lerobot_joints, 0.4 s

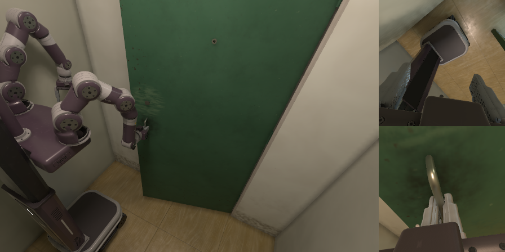R joints 34 40 76 72 -43 -76 -6, 454 -281 971, 93 16 -34, 17 -99 0, 10. L joints 2 30 2 130 1 32 42, 322 195 1093, -22 -1 -97, 68 -72 -15, 94. Torso joints 877. Camera -316 -866 1850, 70 26 -66, 42 -90 9
{"right_j1.pos": 34.3, "right_j2.pos": 40.1, "right_j3.pos": 75.7, "right_j4.pos": 72.3, "right_j5.pos": -42.5, "right_j6.pos": -76.0, "right_j7.pos": -6.0, "right_grip.pos": 11, "left_j1.pos": 2.0, "left_j2.pos": 29.5, "left_j3.pos": 1.7, "left_j4.pos": 130.0, "left_j5.pos": 0.8, "left_j6.pos": 31.7, "left_j7.pos": 41.5, "left_grip.pos": 100, "t1.pos": 876.6}

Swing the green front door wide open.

{"right_j1.pos": 37.2, "right_j2.pos": 39.8, "right_j3.pos": 76.5, "right_j4.pos": 73.1, "right_j5.pos": -45.1, "right_j6.pos": -76.9, "right_j7.pos": -6.9, "right_grip.pos": 0, "left_j1.pos": 2.0, "left_j2.pos": 29.6, "left_j3.pos": 1.7, "left_j4.pos": 130.0, "left_j5.pos": 0.8, "left_j6.pos": 31.7, "left_j7.pos": 41.5, "left_grip.pos": 100, "t1.pos": 876.6}
